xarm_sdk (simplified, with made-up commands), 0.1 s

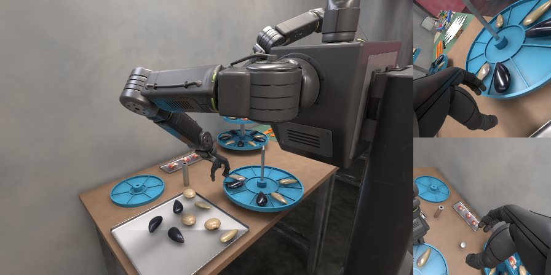R 414 -120 412, 0 0 -100, 98 17 0, 49, tips 13 9 104, 20 70 105, 5 70 105, -8 34 55, -18 33 50. L 421 8 96, 9 4 -99, 6 100 5, 45, tips 12 -10 105, 20 -68 105, 6 -69 105, -8 -34 55, -18 -32 50. Base. Camera -157 557 566, 71 -61 -35, -66 -75 -5
right.set_servo_cartesian([413.6, -120.0, 412.3, 179.9, 0.0, 100.1])
right.set_gripper_position(516)
right.move_thumb(12.6, 8.5, 104.3)
right.move_index(20.0, 70.0, 105.0)
right.move_middle(5.4, 70.1, 105.2)
right.move_ring(-8.4, 33.9, 55.1)
right.move_little(-18.0, 32.7, 49.8)
left.set_servo_cartesian([420.8, 8.1, 96.3, 177.2, 5.2, 176.4])
left.set_gripper_position(479)
left.move_thumb(12.2, -10.4, 104.5)
left.move_index(19.5, -68.3, 105.2)
left.move_middle(5.6, -68.7, 105.2)
left.move_ring(-7.9, -34.3, 54.9)
left.move_little(-17.8, -32.4, 49.7)
base.move(0.0, 0.0, 0.0)

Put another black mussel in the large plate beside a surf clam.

right.set_servo_cartesian([413.6, -120.3, 412.4, 179.9, 0.0, 100.0])
right.set_gripper_position(520)
right.move_thumb(12.8, 8.7, 104.2)
right.move_index(20.0, 70.2, 105.0)
right.move_middle(5.4, 70.3, 105.2)
right.move_ring(-8.4, 33.8, 55.2)
right.move_little(-17.8, 32.7, 49.9)
left.set_servo_cartesian([428.4, 55.2, 90.4, 177.7, 4.1, 166.7])
left.set_gripper_position(484)
left.move_thumb(12.3, -10.1, 104.5)
left.move_index(19.5, -68.5, 105.2)
left.move_middle(5.6, -68.8, 105.2)
left.move_ring(-7.9, -34.3, 54.8)
left.move_little(-17.2, -32.5, 50.1)
base.move(0.1, 0.0, 0.0)
